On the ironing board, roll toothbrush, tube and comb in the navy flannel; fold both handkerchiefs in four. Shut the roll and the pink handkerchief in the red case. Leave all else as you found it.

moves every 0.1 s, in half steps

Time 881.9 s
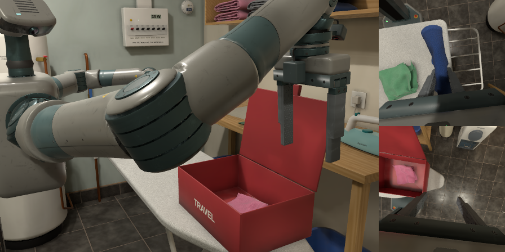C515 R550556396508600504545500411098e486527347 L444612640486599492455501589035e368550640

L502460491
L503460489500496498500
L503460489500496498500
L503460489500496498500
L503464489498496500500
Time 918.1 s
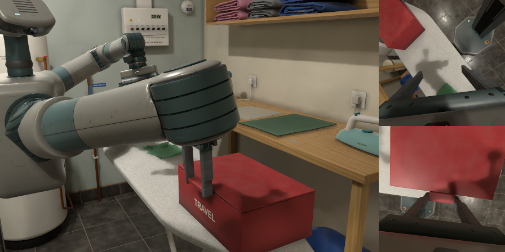C515 R502597446505600502544500410080e497524360 L460573550518596480402519505127e399525630

R498514500
R498514500
R498514500
R498516500
R498518500
hold
R500500500500500500500
hold
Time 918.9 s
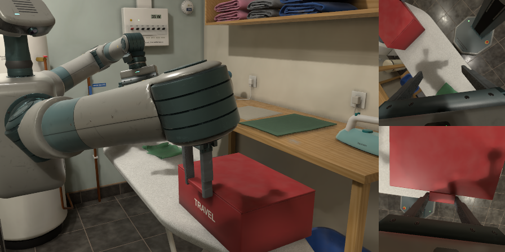C515 R502597446505600502544500410080e497525360 L460573550518596480402519505127e399525630

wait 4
R498498500500500502500
R498496500
R498494500
hold
hold
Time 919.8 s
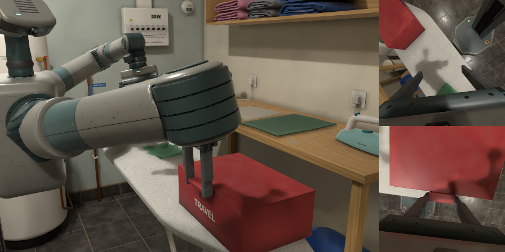C515 R502597446505600502544500410079e497525360 L460573550518596480402519505127e399525630

hold
hold
hold
R498498500500500500520
R498500500
hold
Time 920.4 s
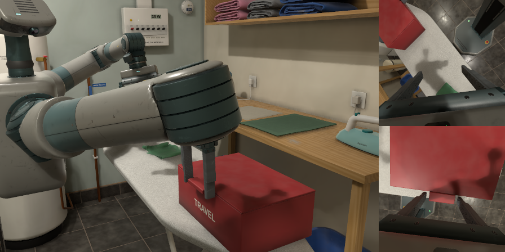C515 R502597446505600502545500410099e497525360 L460573550518596480402519505127e399525630

hold
hold
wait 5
R496490499500500500503
R496482499500500500507
R496468499
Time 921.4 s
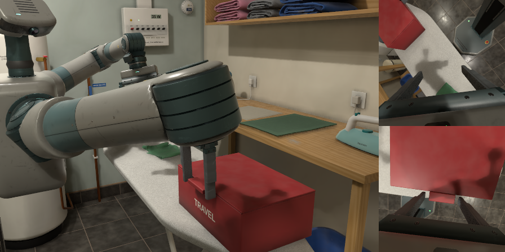C515 R502597446504600502545500410107e497524360 L460573550518596480402519505127e399525630

R496456499500500500508
R494442499
R494434499499500502508
R492428502e494464510
R493426504499500504505
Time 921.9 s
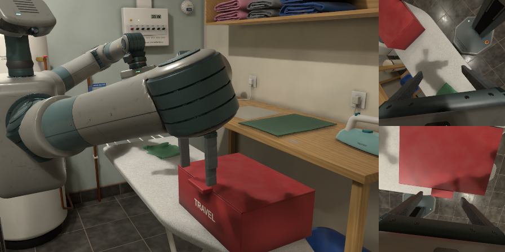C515 R501587446504600502545500410122e496521360 L460573550518596480402519505127e399525630

R491424506499500504500
R492426508497500505500
R492424508
R492426508
R492426508499500502500e494460518
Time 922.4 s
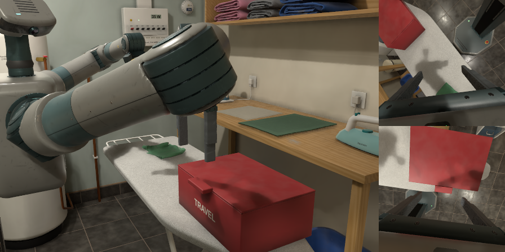C515 R500571447501600501544500410127e495513363 L460573550518596480402519505127e399525630

R494426508
R494432508
R494438508
R495452505
R497464503
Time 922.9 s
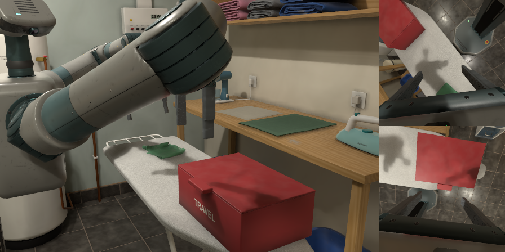C515 R499559449500600500544500410127e494507365 L460573550518596480402519505127e399525630

R497478503
R496488501
hold
hold
hold
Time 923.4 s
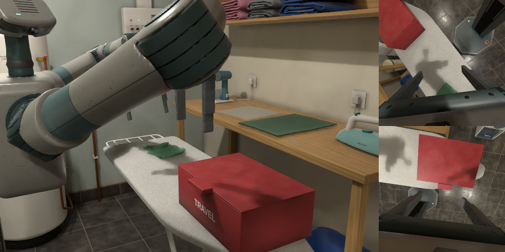C515 R499556449500600500544500410127e493506366 L460573550518596480402519505127e399525630

hold
hold
hold
hold
hold
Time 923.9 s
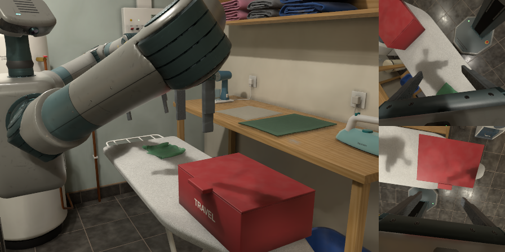C515 R499556449500600500544500410127e493506366 L460573550518596480402519505127e399525630

done
